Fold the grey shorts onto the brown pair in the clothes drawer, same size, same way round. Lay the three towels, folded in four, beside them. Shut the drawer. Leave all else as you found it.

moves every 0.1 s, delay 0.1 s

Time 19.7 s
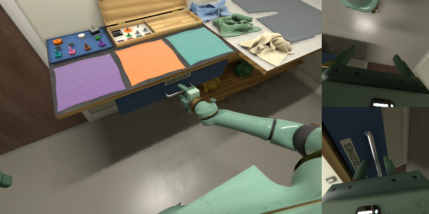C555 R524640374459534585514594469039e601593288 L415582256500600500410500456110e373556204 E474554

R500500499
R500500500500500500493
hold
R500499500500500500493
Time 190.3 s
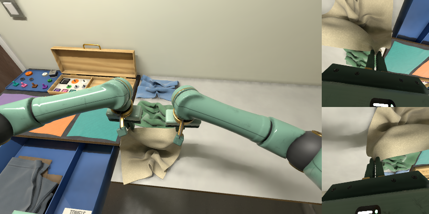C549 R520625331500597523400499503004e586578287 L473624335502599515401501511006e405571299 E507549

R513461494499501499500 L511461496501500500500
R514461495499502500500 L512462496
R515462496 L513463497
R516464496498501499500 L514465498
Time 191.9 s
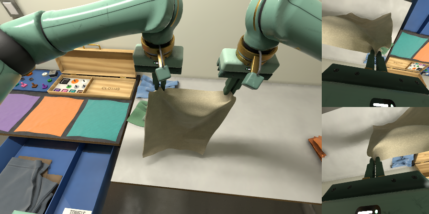C549 R552575330501598518400499510004e611543285 L503575335502599516401501511007e432536315 E507549

R525491505 L523491506501500500500
R516495503 L514495504
R507498501
hold
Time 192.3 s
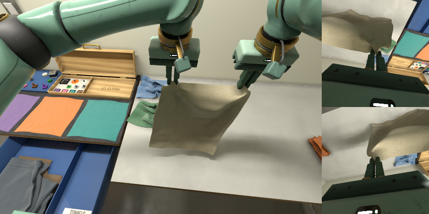C549 R558573331501599517401499511004e614542282 L510573337502599517401501511007e438534316 E507549

hold
hold
E490493
E470479
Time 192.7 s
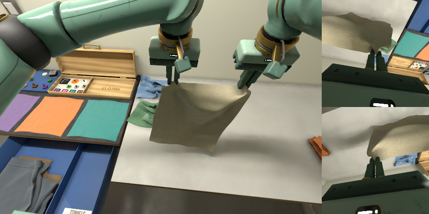C549 R558573332501599517401499510004e613542283 L509573337503599517401501510007e438534315 E506548

E451467
E449465
hold
hold
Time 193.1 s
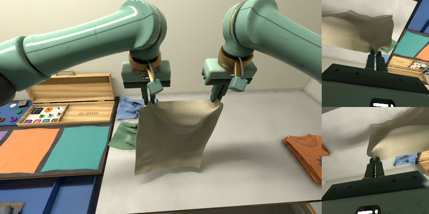C541 R536576339498599517400499490004e601545303 L488576335499599517400501490007e422537300 E495541

hold
hold
hold
hold
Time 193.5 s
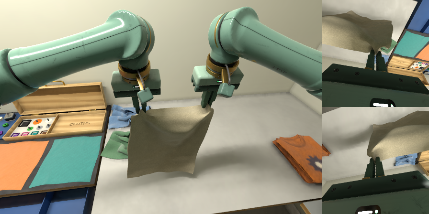C541 R535576340498599517401499489004e600545304 L487576334499599517401501489007e422537299 E494540

hold
hold
hold
hold
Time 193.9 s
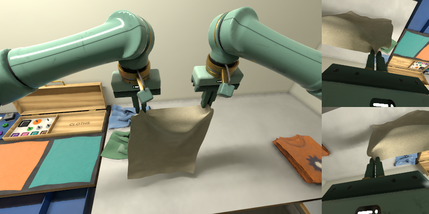C541 R535576340498599517401499489004e600545304 L487576334499599517401501489007e422537299 E494540

hold
hold
hold
hold
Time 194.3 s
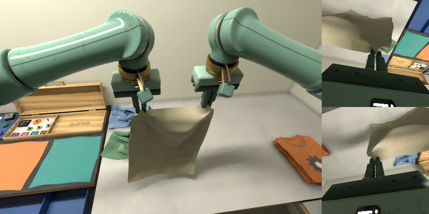C541 R535576340498599517401499489004e600545304 L487576334499599517401501489007e422537299 E494540

hold
hold
hold
hold
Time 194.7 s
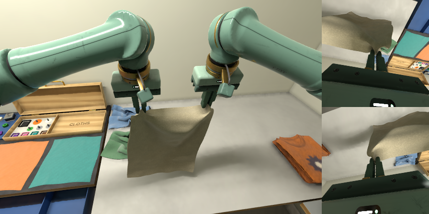C541 R535576340498599517401499489004e600545304 L487576334499599517401501489007e422537299 E494540

hold
hold
hold
hold
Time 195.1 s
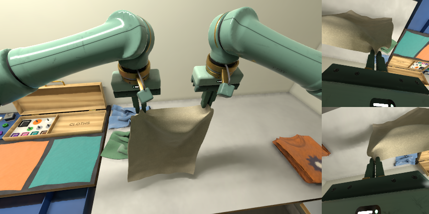C541 R535576340498599517401499489004e600545304 L487576334499599517401501489007e422537299 E494540

hold
hold
hold
hold
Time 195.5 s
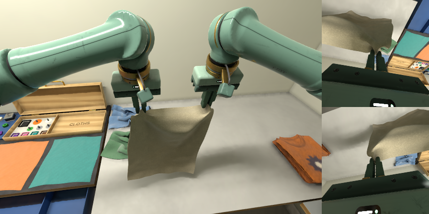C541 R535576340498599517401499489004e600545304 L487576334499599517401501489007e422537299 E494540

hold
hold
B500498500
B500490500
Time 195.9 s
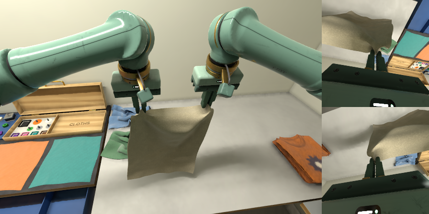C541 R535576340498599517401500489004e600545304 L487576334499599517401501489007e422537299 E494540

B500479500
B500469501
B500460501
B500455500
